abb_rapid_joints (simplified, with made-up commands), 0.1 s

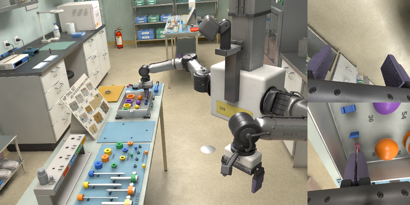R joints 91 130 -101 81 94 -80 -95, 17 -797 48, 4 4 -100, 71 -70 0, 1. L joints 117 56 -104 95 105 -97 37, 525 359 263, 0 0 -100, 0 -100 0, 94. Torso joints 287. Base. Camera 1147 779 864, -55 -73 -42, -77 63 -8
T_ROB_R: MoveAbsJ [90.9,129.8,-101.3,80.8,94.4,-79.7,-95.2], v10, fine, tool0;
T_ROB_R: g_MoveTo 1.3;
T_ROB_L: MoveAbsJ [116.8,56.5,-104.2,94.7,105.3,-97.2,37.4], v10, fine, tool0;
T_ROB_L: g_MoveTo 94.0;
Set_torso [286.7];
Set_base [0.0,0.0,0.0];

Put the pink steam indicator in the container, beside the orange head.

T_ROB_R: MoveAbsJ [89.7,130.0,-101.6,83.4,91.6,-78.1,-92.5], v150, fine, tool0;
T_ROB_R: g_MoveTo 0.0;
T_ROB_L: MoveAbsJ [116.8,56.4,-104.2,94.7,105.3,-97.1,37.4], v20, fine, tool0;
Set_base [-0.1,0.0,0.0];
